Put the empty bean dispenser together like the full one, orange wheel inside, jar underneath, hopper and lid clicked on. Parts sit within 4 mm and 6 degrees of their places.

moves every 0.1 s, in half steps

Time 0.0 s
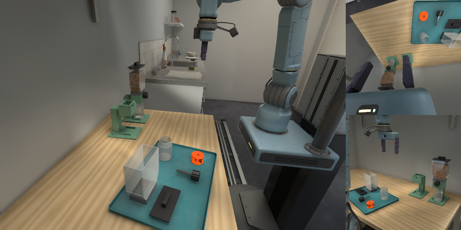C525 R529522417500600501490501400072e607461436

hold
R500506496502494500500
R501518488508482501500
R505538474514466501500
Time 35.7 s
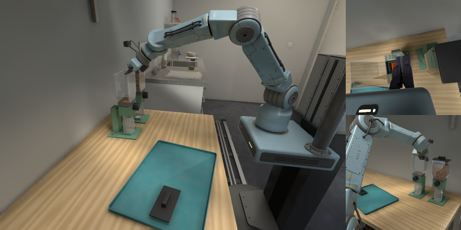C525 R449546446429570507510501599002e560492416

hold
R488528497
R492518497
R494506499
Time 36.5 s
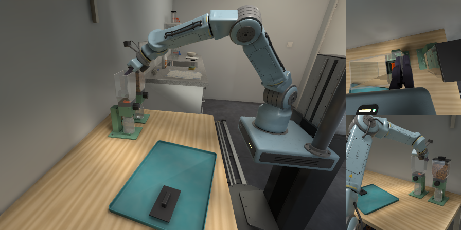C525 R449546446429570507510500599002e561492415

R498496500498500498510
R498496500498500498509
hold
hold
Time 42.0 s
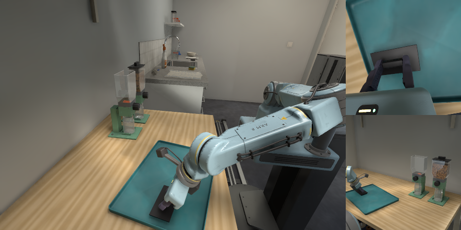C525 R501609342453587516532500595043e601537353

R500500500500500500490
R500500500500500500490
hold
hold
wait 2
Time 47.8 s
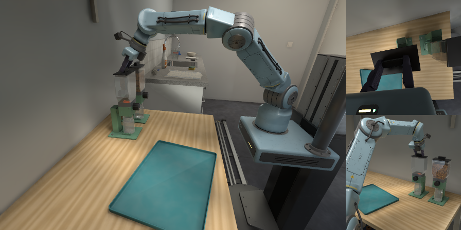C525 R451538438450587504510501599043e555497416

R500496498
hold
hold
R500496500500500498513
hold
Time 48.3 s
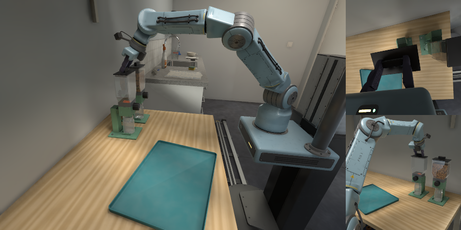C525 R451538438451587504510501599043e556497416

hold
hold
hold
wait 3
R500500502
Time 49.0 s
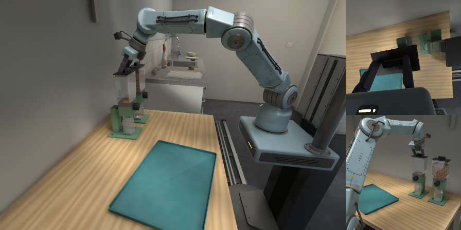C525 R451538438451587505510501599056e555497416

R501498506
R507490507
R514480503
R524466498
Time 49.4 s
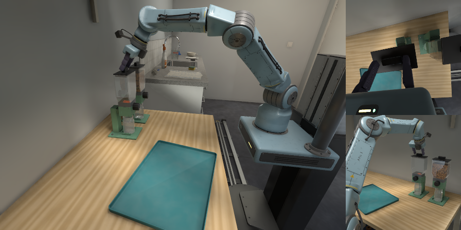C525 R452535439451587504510501599056e557495417

R537458496
R555460496
R567472495
R573482493500502500500
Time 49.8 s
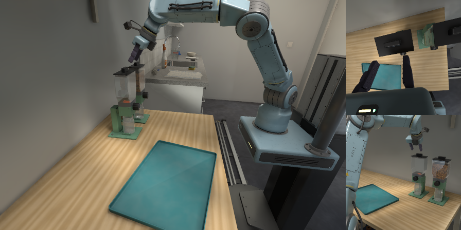C525 R463528438451587504510501599056e567486414

R573488493
R557494496
R534496498
R516500498
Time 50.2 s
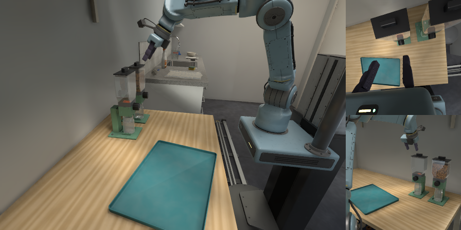C525 R475526437451587505511501599056e579479411

R506500499
hold
hold
hold
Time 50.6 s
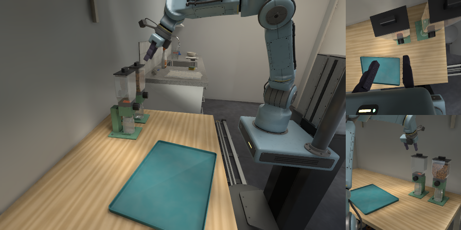C525 R476526437451587505511500599056e580479411

hold
hold
hold
hold
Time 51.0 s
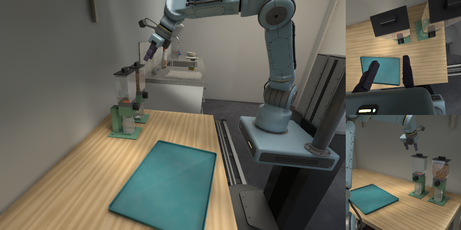C525 R476526437451587505511500599056e580479411

done
